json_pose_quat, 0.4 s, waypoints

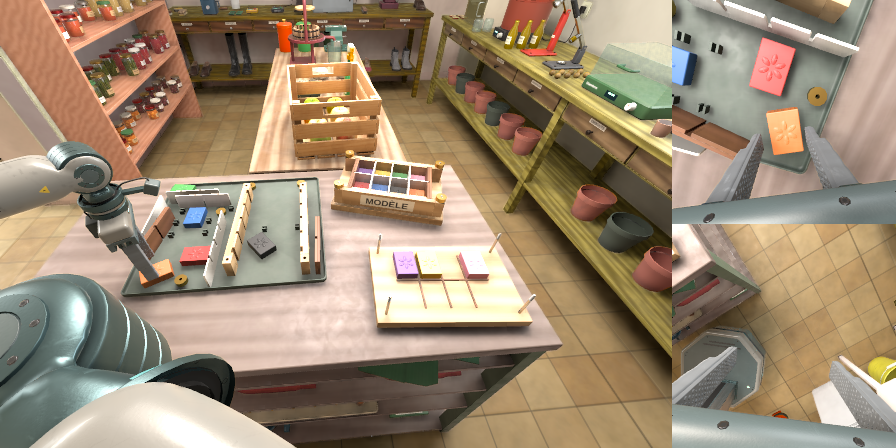R 432 -378 1031, 0 0 -100, 0 -100 0, 128. L 222 631 889, 0 0 -100, -41 -91 0, 58. Base. Head 34 45. Camera 119 47 1427, 59 40 -70, 56 -83 0
{"right": {"position": [0.432, -0.378, 1.031], "rotation": [0.000, 1.000, 0.000, -0.001], "gripper": 0.128}, "left": {"position": [0.222, 0.631, 0.889], "rotation": [0.002, -0.978, 0.210, 0.003], "gripper": 0.058}, "base": [0.000, 0.000, 0.000], "head": [0.599, 0.780]}

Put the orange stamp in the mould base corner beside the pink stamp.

{"left": {"position": [0.223, 0.628, 0.860], "rotation": [-0.002, -0.978, 0.210, 0.001]}}
